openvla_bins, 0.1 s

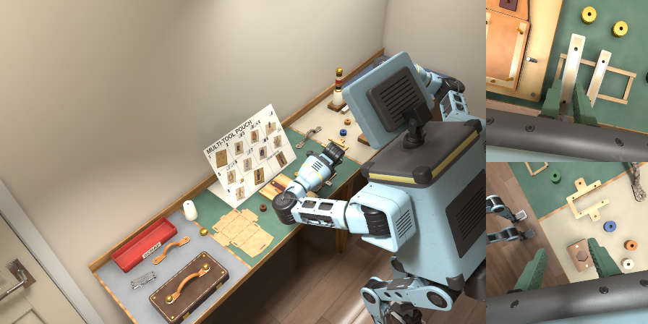R 563 -239 1908, -17 82 54, -49 -55 67, 60. L 331 80 1840, -14 55 82, 68 -55 48, 18. Base. Camera 2213, -11 -72 -68

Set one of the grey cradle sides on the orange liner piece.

128 128 128 128 128 128 140 115 131 116 128 128 128 31 128 128 128
